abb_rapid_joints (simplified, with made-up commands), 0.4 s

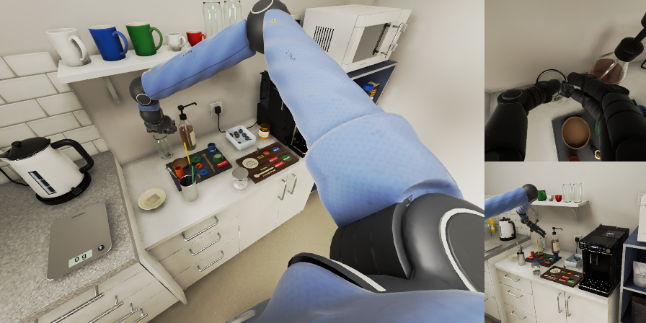R joints 106 25 -123 92 -57 -30 -97, 1011 -179 193, 67 -18 -72, -30 -95 -4, 13, tips 0 -19 176, 15 13 176, -15 20 179. Torso joints 723. Base. Head -34 44. Camera 126 -51 743, 59 -41 -69, -57 -82 0
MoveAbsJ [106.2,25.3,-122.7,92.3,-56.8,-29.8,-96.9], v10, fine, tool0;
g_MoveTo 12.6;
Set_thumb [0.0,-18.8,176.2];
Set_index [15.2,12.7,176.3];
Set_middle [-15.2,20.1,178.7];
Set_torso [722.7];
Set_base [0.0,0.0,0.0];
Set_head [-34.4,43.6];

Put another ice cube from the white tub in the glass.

MoveAbsJ [104.4,21.9,-123.3,87.7,-54.7,-30.2,-100.9], v100, fine, tool0;
g_MoveTo 0.0;
Set_thumb [0.0,-13.6,174.2];
Set_index [15.2,13.2,176.3];
Set_middle [-15.2,10.2,175.7];
Set_base [0.1,0.0,0.0];
Set_head [-34.4,43.5];
